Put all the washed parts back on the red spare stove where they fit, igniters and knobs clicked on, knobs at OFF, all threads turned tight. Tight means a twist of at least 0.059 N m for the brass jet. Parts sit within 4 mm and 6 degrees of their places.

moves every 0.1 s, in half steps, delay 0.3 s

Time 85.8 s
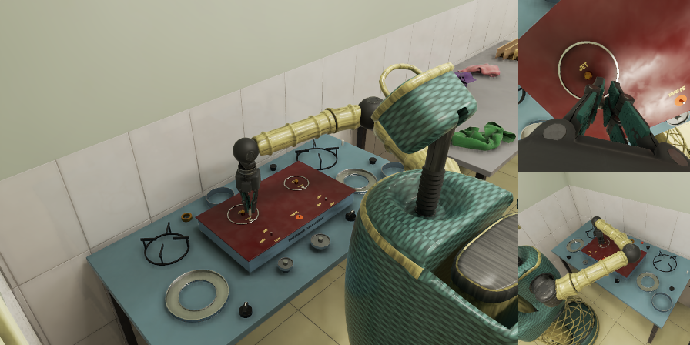C534 R479737551500600500599500486011e591671594

R500502500
hold
R500500500
hold
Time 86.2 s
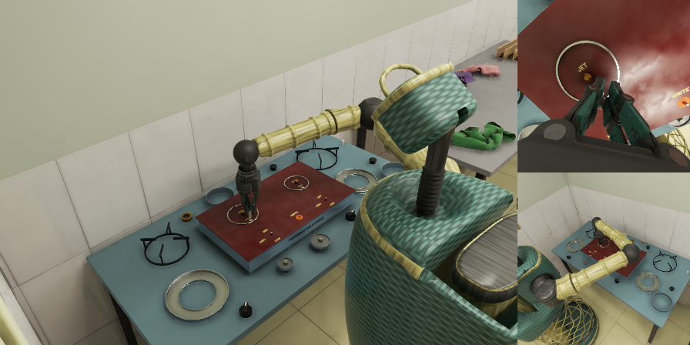C534 R479739551500600500599500486011e591672594

hold
R500500500
R500502500
R498506500
R498508500
R500510500e502514502
R500508500
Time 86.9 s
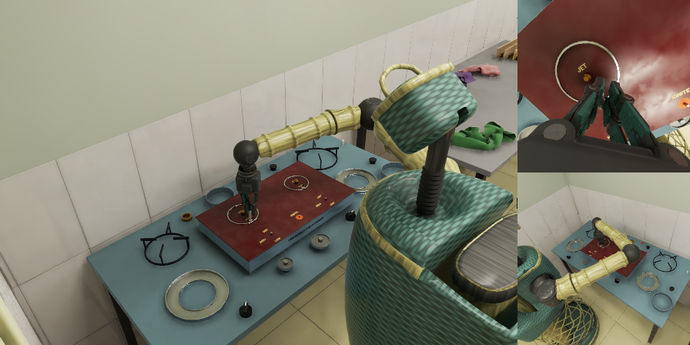C534 R479740552500600500599500486011e591672594

R500510500
R500510500
R500510500
R500508500
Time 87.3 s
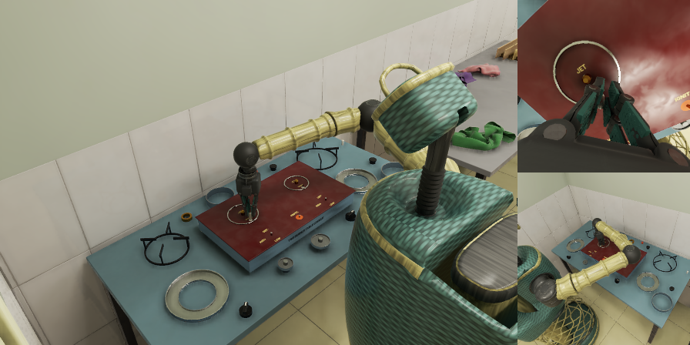C534 R479741552500600500599500486011e591674595

R500506500
R500506500
hold
hold
R500510500
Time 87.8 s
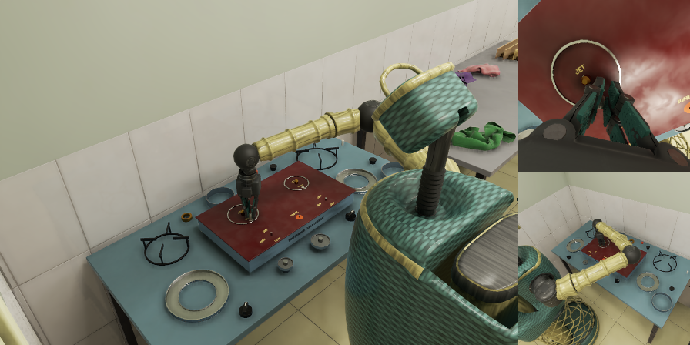C534 R479743552500600500599500486011e591674595

R500512500
R500516500
R500518500
R500518500
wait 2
R500512500
R500506500
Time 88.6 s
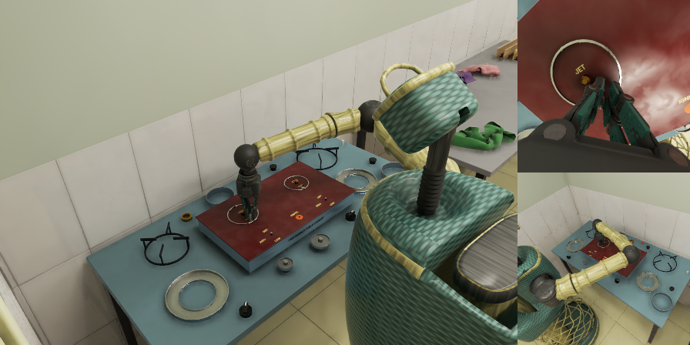C534 R479743552500600499599500486011e591674595

R500502500
R500498500
Re500504500
hold
hold
